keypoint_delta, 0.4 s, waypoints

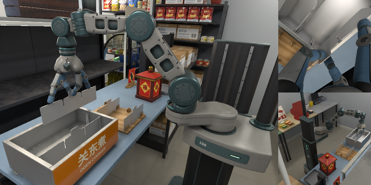R -274 284 678, 0 100 0, -89 0 46, 0, tips 0 -7 156, 102 0 154, 0 6 157, -97 0 156. Base. Camera 521, 2 37 93, 100 -5 0

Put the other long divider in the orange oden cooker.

R484509400502500500494499504t500526481i500500500m500460463r500500500 B500500500
